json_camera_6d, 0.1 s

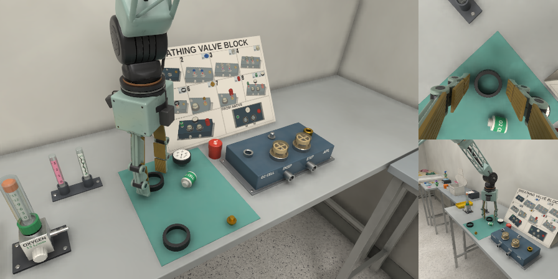R -144 91 709, -4 82 57, 34 -53 78, 80. Base. Camera 512, 4 -82 -57
{"arm": {"position": [-0.144, 0.091, 0.709], "rotation": [-0.940, -0.228, 0.254, 0.338, -0.529, 0.778], "gripper": 0.080}, "base": [0.000, 0.000, 0.000]}

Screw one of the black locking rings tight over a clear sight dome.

{"arm": {"position": [-0.144, 0.091, 0.709], "rotation": [-0.940, -0.228, 0.254, 0.338, -0.529, 0.778], "gripper": 0.052}, "base": [0.000, 0.000, 0.000]}
